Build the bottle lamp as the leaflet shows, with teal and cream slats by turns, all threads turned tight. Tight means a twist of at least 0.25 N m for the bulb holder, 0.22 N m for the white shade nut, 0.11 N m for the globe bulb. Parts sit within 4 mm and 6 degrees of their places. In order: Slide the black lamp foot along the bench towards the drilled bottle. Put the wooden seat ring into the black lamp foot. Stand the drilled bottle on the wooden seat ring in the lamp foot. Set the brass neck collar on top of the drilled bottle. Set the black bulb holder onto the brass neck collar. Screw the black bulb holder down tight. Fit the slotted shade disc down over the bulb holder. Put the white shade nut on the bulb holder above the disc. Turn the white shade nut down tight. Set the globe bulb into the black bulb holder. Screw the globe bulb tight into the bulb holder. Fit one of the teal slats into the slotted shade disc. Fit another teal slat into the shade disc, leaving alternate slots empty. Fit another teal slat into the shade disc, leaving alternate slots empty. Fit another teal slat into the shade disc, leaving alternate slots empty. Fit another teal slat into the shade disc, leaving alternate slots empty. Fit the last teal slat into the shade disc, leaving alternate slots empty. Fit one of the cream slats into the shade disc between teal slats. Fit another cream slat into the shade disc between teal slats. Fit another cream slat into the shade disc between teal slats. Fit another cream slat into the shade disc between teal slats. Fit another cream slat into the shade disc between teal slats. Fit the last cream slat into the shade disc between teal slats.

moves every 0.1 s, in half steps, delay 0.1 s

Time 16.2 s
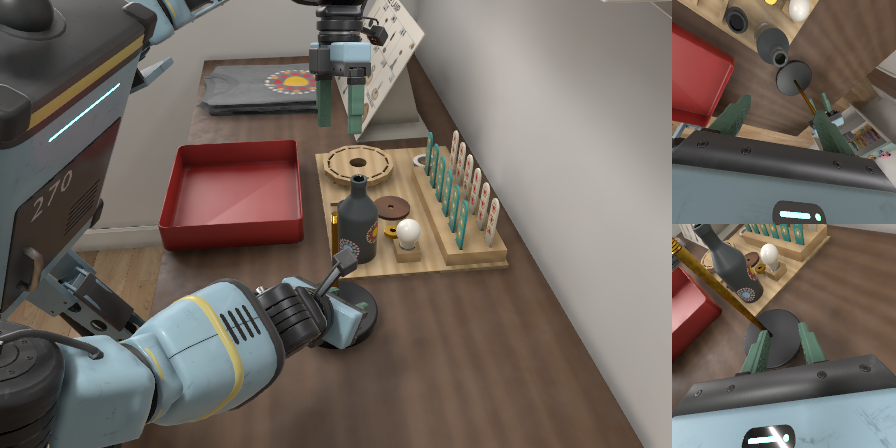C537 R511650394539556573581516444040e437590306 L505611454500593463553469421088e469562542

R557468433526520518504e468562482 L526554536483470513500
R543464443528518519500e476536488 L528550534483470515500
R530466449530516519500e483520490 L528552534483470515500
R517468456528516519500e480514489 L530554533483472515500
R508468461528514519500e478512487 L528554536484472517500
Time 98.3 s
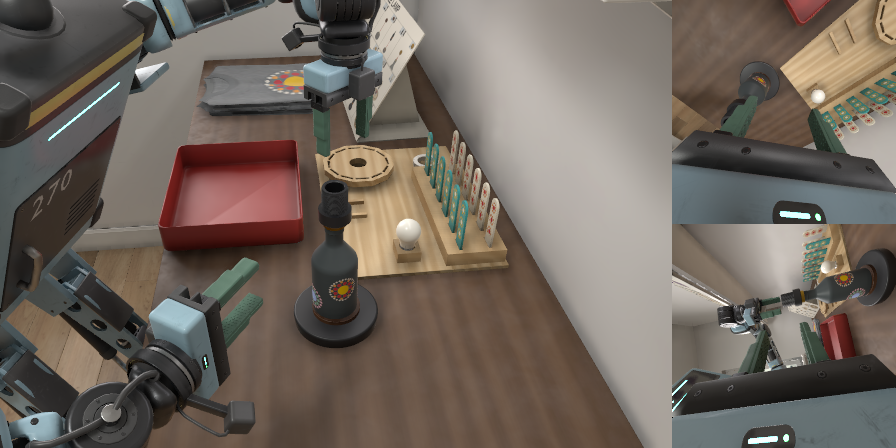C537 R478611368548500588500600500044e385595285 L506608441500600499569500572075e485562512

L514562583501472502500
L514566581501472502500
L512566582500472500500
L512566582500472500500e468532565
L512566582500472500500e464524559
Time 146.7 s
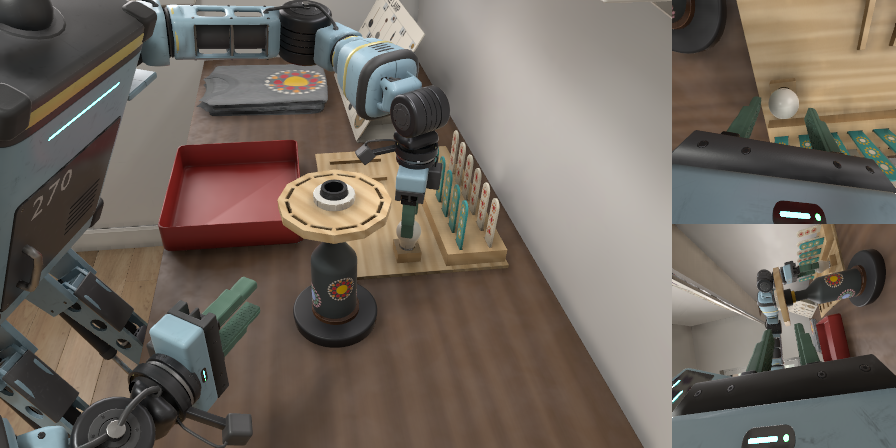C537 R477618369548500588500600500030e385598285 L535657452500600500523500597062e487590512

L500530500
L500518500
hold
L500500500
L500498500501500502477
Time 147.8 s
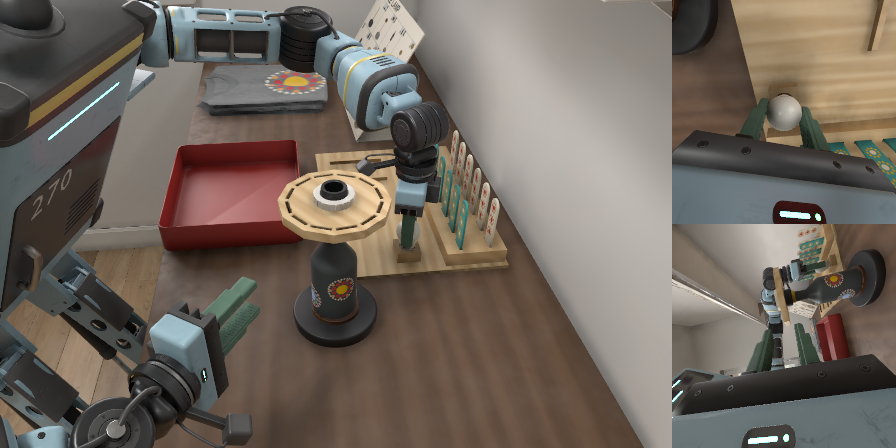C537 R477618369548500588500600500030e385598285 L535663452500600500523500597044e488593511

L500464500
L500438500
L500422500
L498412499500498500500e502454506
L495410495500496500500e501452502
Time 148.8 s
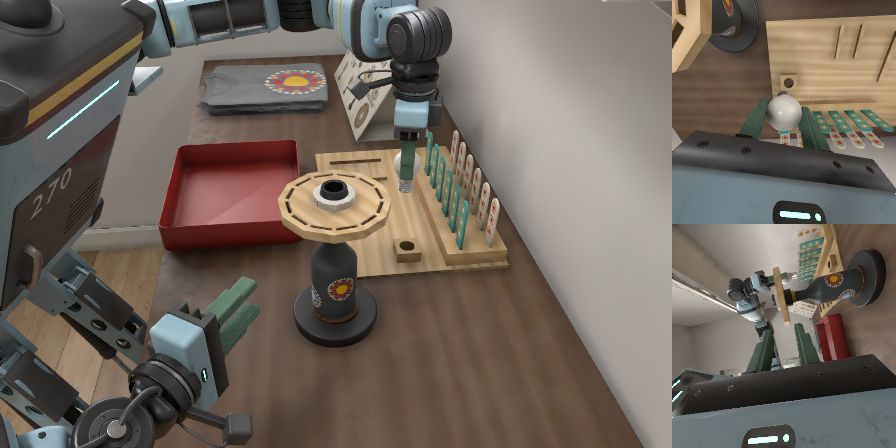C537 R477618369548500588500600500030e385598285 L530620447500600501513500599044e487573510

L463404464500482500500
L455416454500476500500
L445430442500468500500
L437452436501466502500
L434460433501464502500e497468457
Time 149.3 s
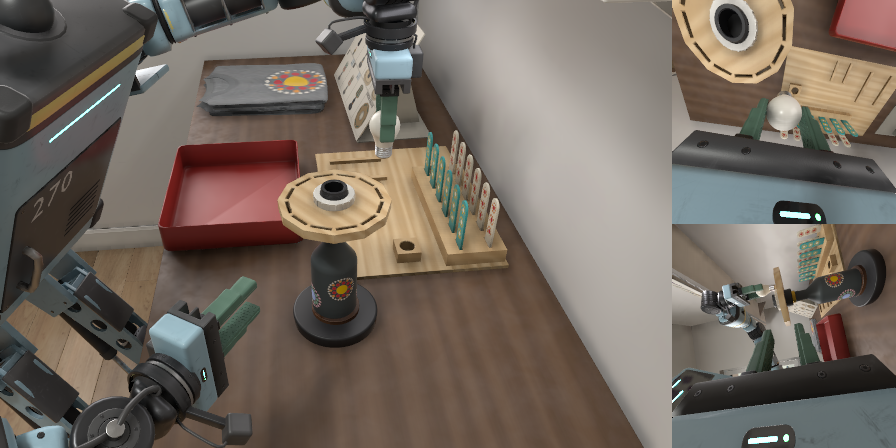C537 R477617369548500588500600500030e385599285 L519600435500600500492500600044e487563505

L434468433501464502500e494466456
L434472433500464500500e494470454
L435482435500464500500e494478454
L437486436500464500500e491476453
L451500449498472501500
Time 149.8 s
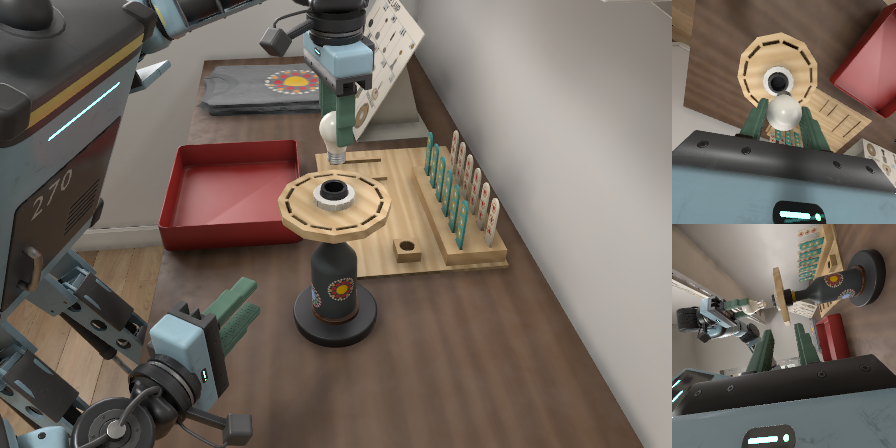C537 R477618369548500588500600500030e385598285 L501593417500600500459500591044e486555492

L465514464498480501500
L480526480501488502500
L492528492
L499518498
L500506500
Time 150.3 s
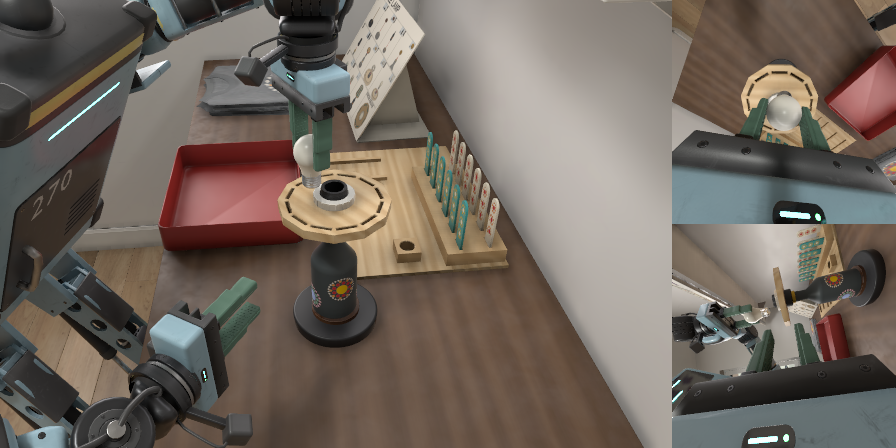C537 R477618369548500588500600500030e385598285 L494597410500600500447500585044e485554485

hold
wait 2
L507500504
L517500510
L527500516
L530500519
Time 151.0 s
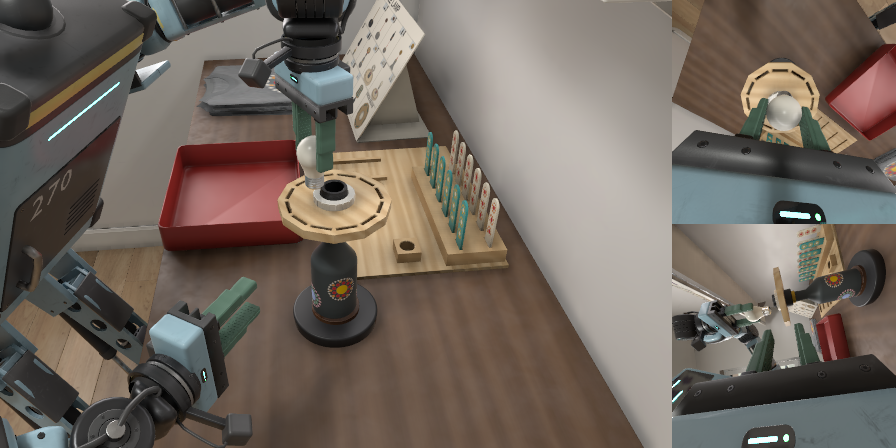C537 R477617369548500588500600500030e385598285 L496598411500600500448500585044e486555486

L526500518
L520500511498500499500
L510502506
L502504501500500500500
L500508500
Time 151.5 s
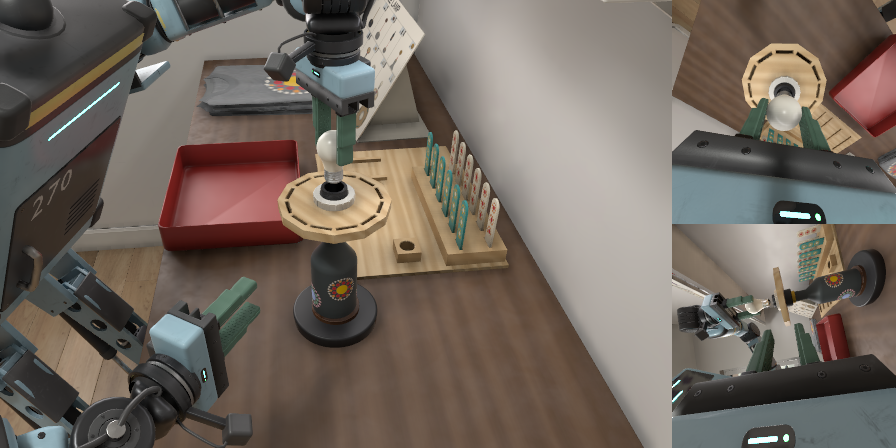C537 R477618369548500588500600500030e385598285 L502598415500600499447501585044e486557489

L500510500
L500510500
L500512500e499496502
L500514500e500498500
L500512500
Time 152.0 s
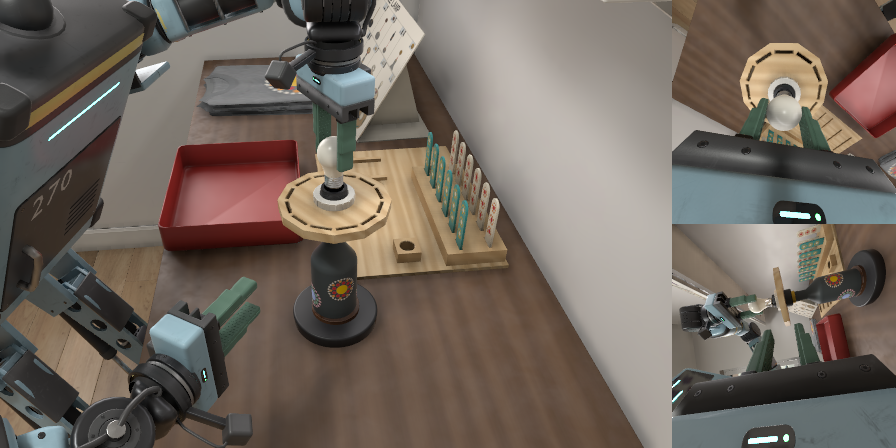C537 R477618369548500588500600500030e385598285 L502601415500600499447500585044e487557489

L500510500
L500510500
L500506500
hold
hold
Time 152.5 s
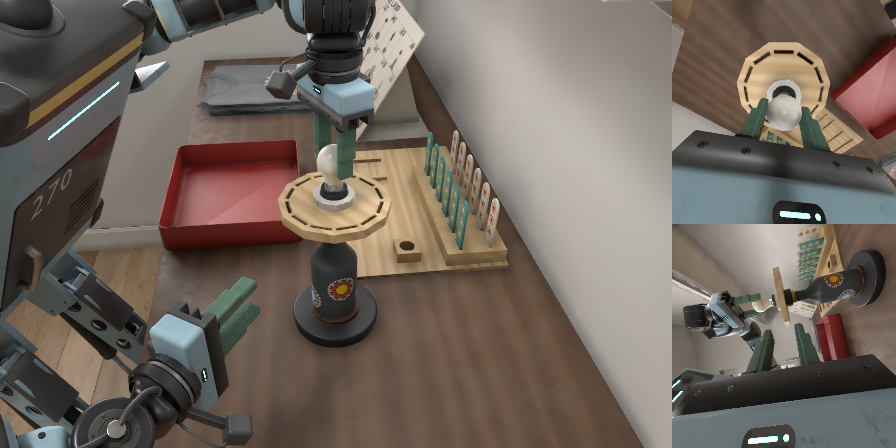C537 R477618369548500588500600500030e385598285 L502603415500600499448500585044e487558490

L499500498500544500500
L499500498500588500500
L499502498498606501500e504514499
L500502500498606499500
L500500500498606499500
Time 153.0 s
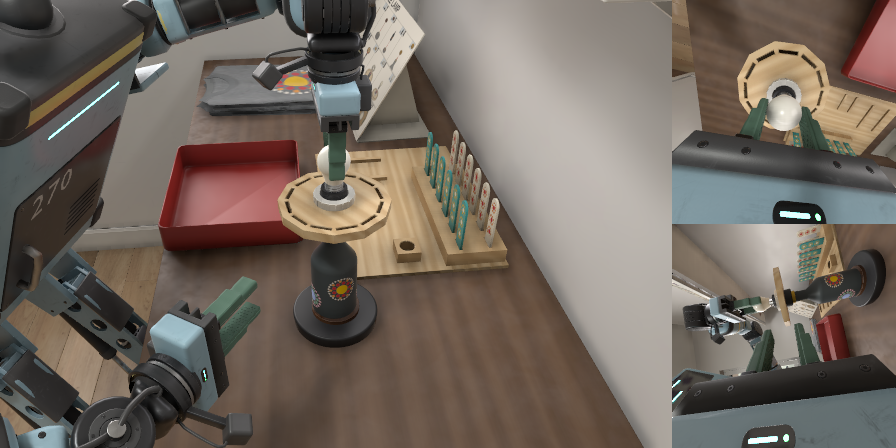C537 R477617369548500588500600500030e385598285 L502603415500600500507500600044e488561489

L499500498498608501500e504516499
L499500498498608501500
L499500498498600501500e502510499
L500500500498564501500
hold
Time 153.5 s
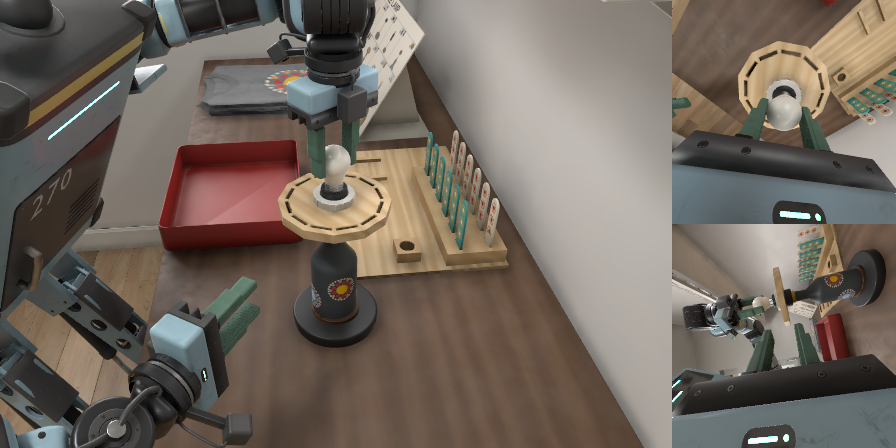C537 R477618369548500588500600500030e385598285 L502603415500600500585500553044e489565489

hold
hold
L499500498498500501510
hold
hold
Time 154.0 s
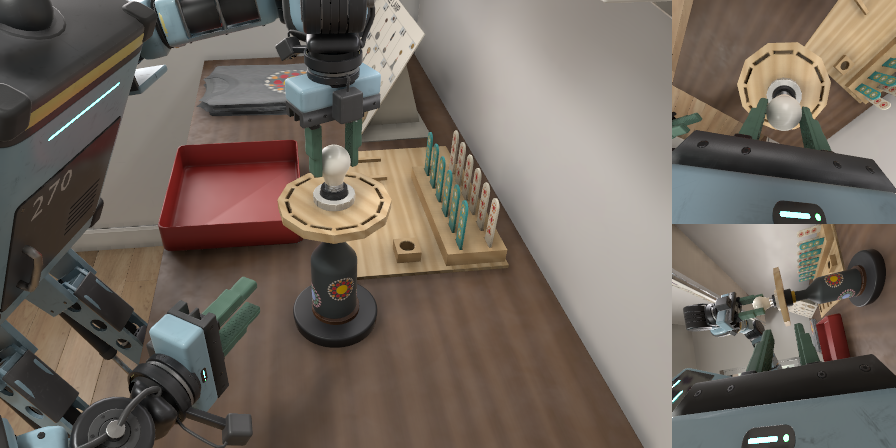C537 R477617369548500588500600500030e385598285 L502603414500600499587500550054e489565489

hold
L500500500501492502500
L500500500501456502500
L500500500502416499500e497488503
L501500502502396499500
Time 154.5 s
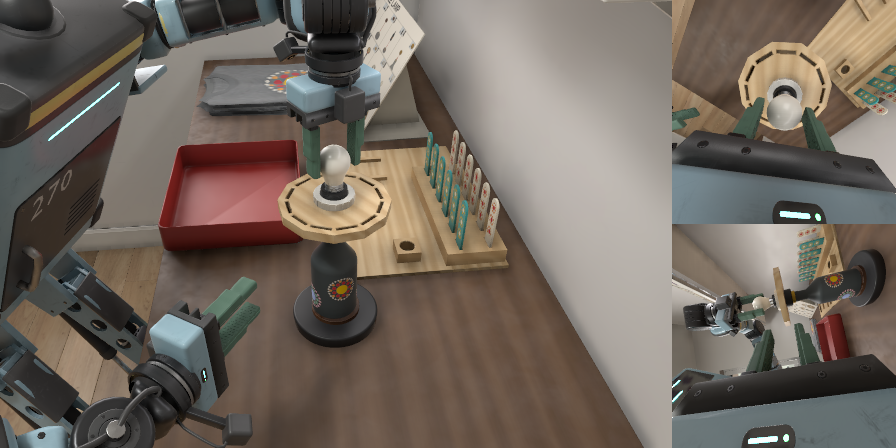C537 R477618369548500588500600500030e385598285 L502603414499600499579501561054e489565489

L500500500501394502500e496484501
L500500500501394502500
L500500500500394500500
L500500500502392499500e496486501
L500500500502394501500
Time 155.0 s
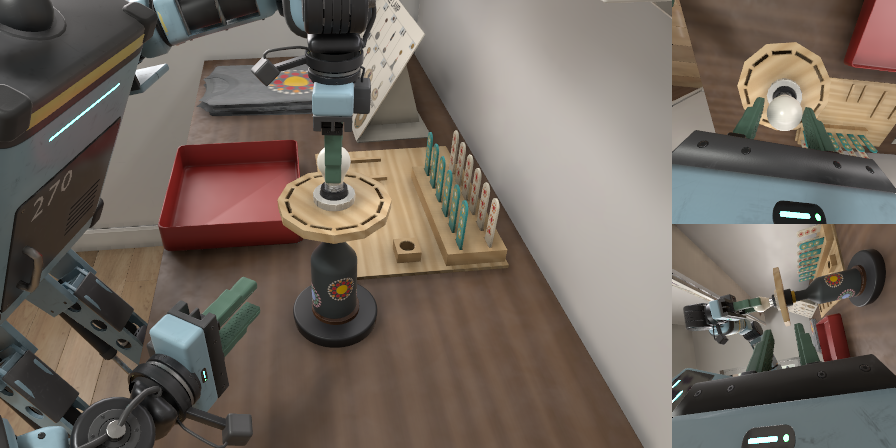C537 R477618369548500588500600500030e385598285 L502603415500600499493501600054e488561490

L500500500501394502500e494480502
L500502500500392500500
L500498500502392499500
L498500501501394502500e494480500
L500500500501392502500
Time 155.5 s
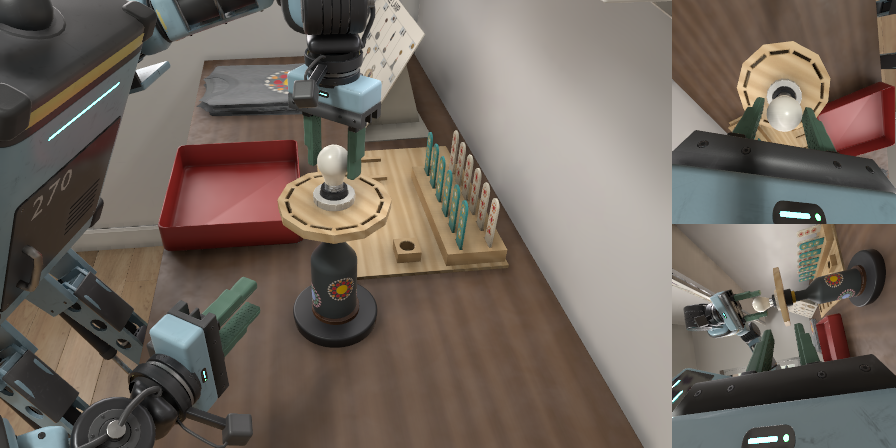C537 R477618369548500588500600500030e385598285 L502604415500600500408500540054e486556490

L500500500500392500500
L500500500502392499500e493482498
L500500500501394502500
L500500500501394502500e491478498
L500500500500394500500
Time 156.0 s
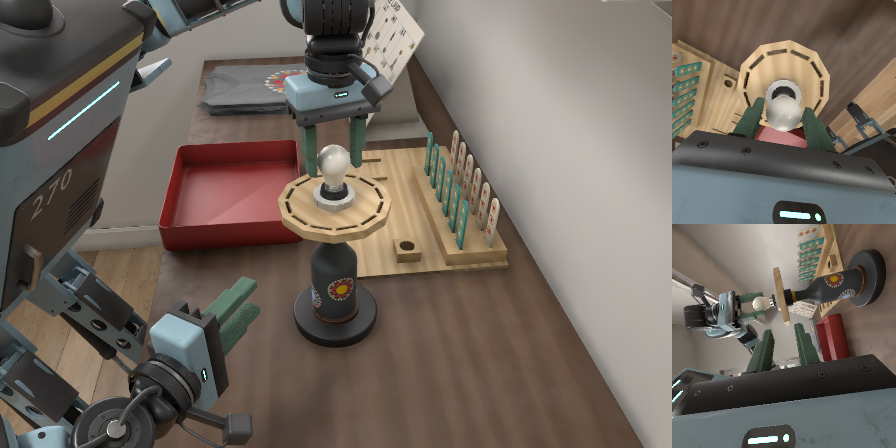C537 R477617369548500588500600500030e385598285 L502604415499600499417499445054e484551490

L500498500502392499500
L500500500501392502500e489478497
L500500500501394502500
L500500500500400500500
L500500500500438500500
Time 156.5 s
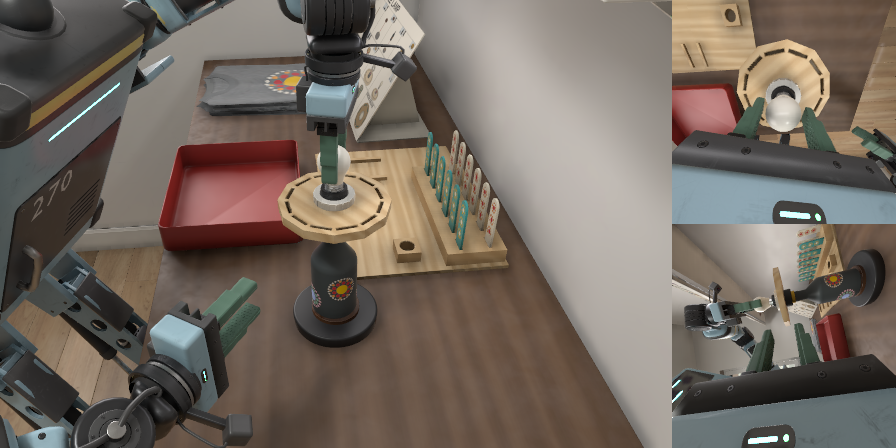C537 R477618369548500588500600500030e385599285 L502604415500600499492499400054e482546489

L500500500500478500500e495490497
hold
L500500500
hold
L500500500500500500487
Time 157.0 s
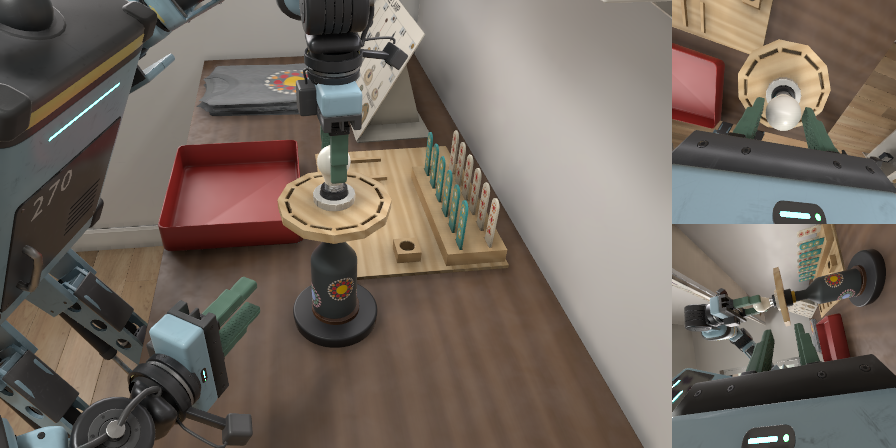C537 R477617369548500588500600500030e385598285 L502603415500600499520499402054e481544489

L500500500
hold
hold
L500500500500524500500
L500500500500566500500
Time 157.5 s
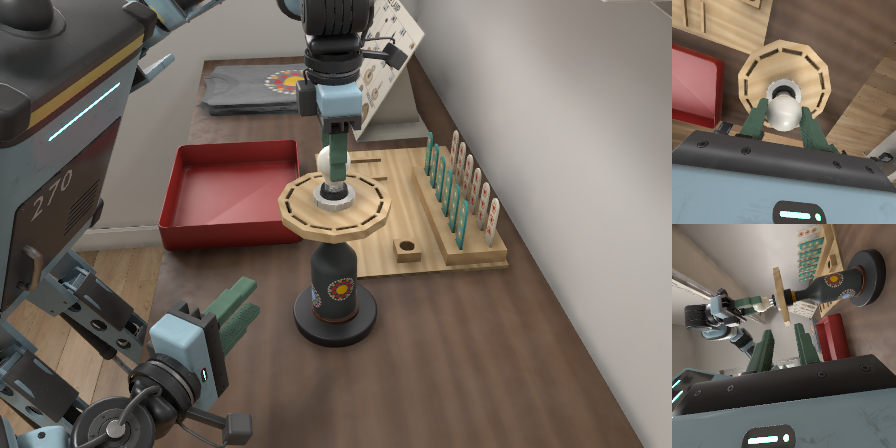C537 R477617369548500588500600500030e385598285 L502603415500600499518499402044e481544489

L500500500500598500500e511520501
L499500498498606501500
L499500498498606501500e511524503
L499500498498608501500
L499500498498608501500e509520502
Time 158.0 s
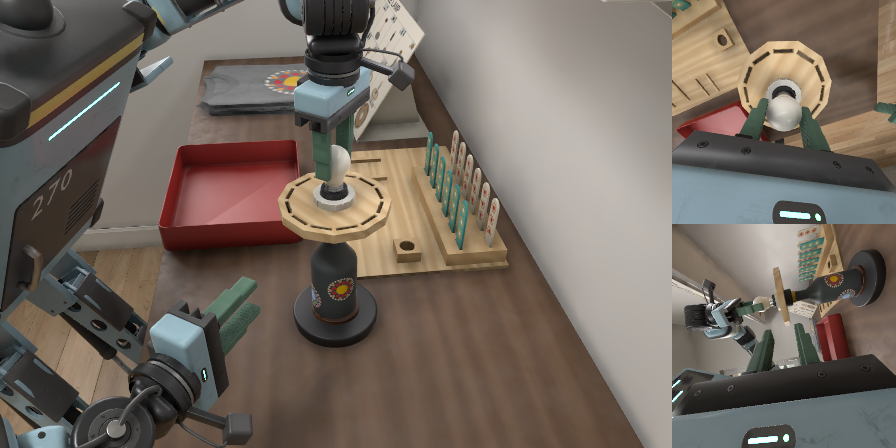C537 R477617369548500588500600500030e385598285 L502604415500600500434500425044e484551490

L499500498498608501500
L499500498498608501500e507518502
L499500498498608501500
L499500498498608501500e506518500
L499500498498606501500
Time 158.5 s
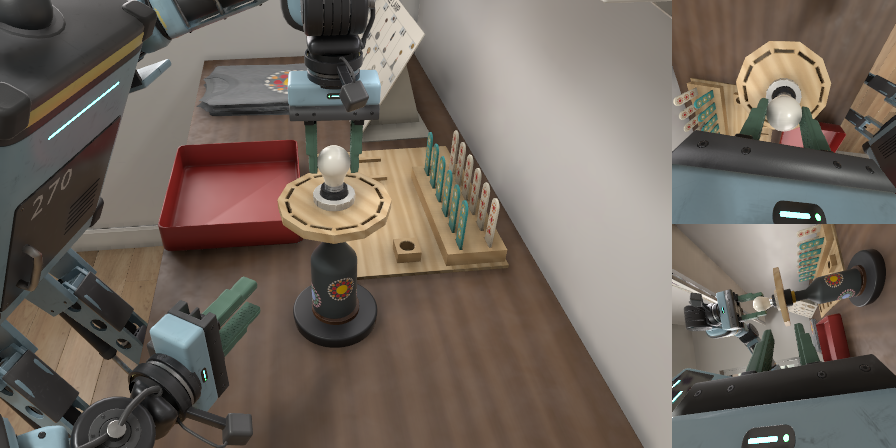C537 R477618369548500588500600500030e385598285 L502604415500600500401500516044e486556490

L499500498498608499500e505516503
L499500498498608499500
L499500498499608498500
L499500498499608498500e504514499
L499500498498606499500
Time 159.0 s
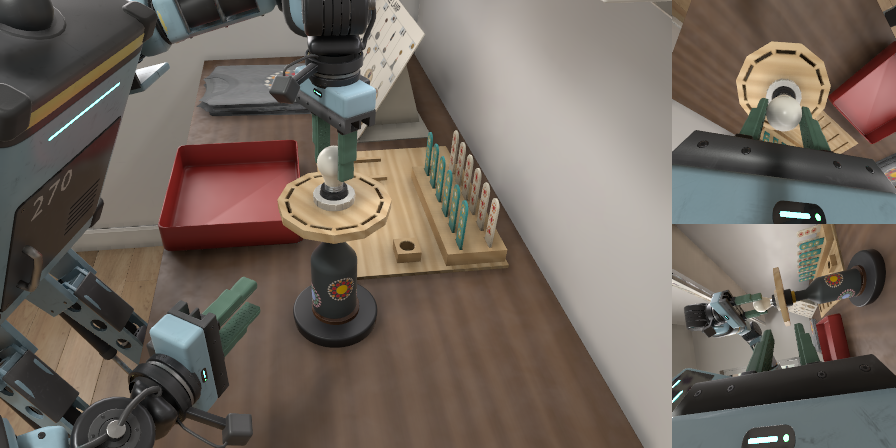C537 R477618369548500588500600500030e385598285 L502604415500600500460500592044e487560489

L499500498498606501500e503514503
L499500498498608501500
L499500498498610499500e502510501
L499500498496608499500
L500500500498608501500
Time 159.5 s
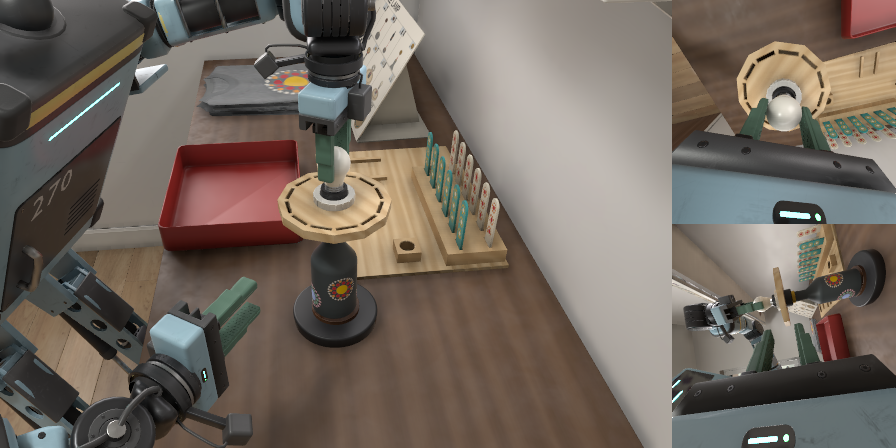C537 R477617369548500588500600500030e385598285 L502604415500600500556500583044e488564489

L500500500498584501500e502510501
L500500500498540501500
hold
hold
L500498500501500502500
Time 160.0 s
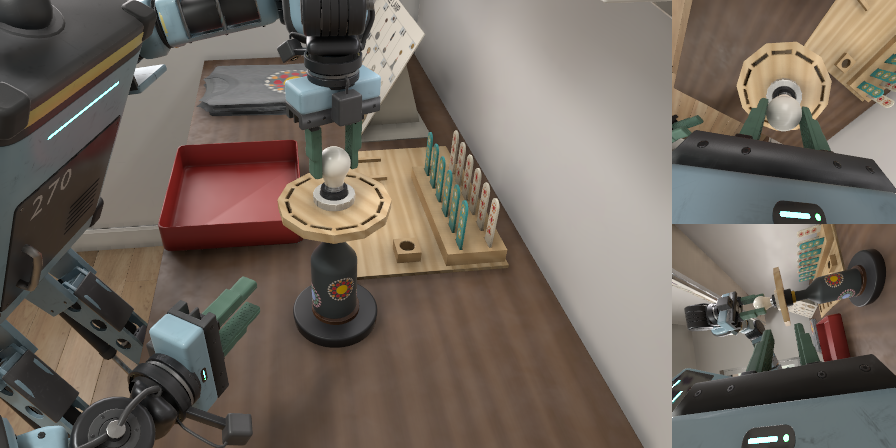C537 R477618369548500588500600500030e385598285 L502604415500600499588500548044e489565489

hold
hold
L500498500500500500510
L500498500500500500509
hold
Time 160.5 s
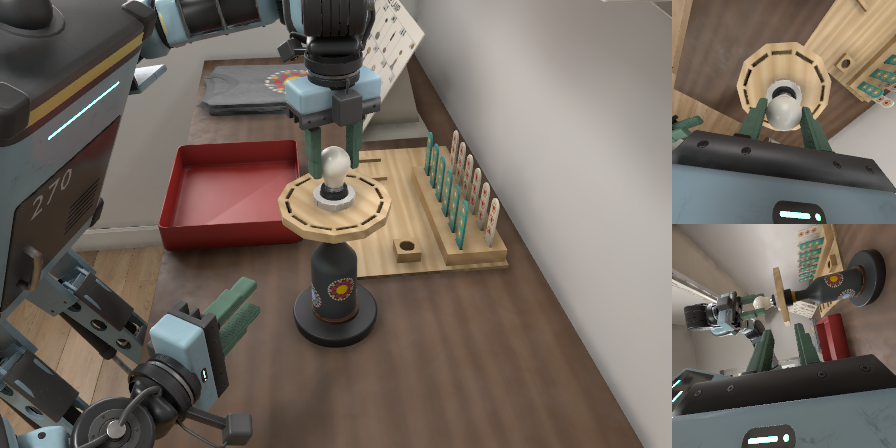C537 R477617369548500588500600500030e385598285 L502604415500600500588500548053e489565489

hold
L500502500498476501500
L500502500500434500500
L500500500501404502500e498488499
L499500498501394502500
